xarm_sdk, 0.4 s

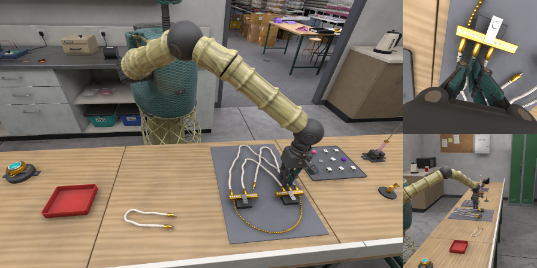R 863 160 41, -1 -1 -100, -38 -93 1, 7. Base. Camera 1123 -370 625, -69 38 -61, 47 88 2
arm.set_servo_cartesian([862.6, 160.2, 41.1, 179.5, 0.3, -22.2])
arm.set_gripper_position(55)
base.move(0.0, 0.0, 0.0)

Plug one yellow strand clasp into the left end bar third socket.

arm.set_servo_cartesian([861.8, 159.7, 41.7, 179.4, 0.2, -22.2])
arm.set_gripper_position(173)
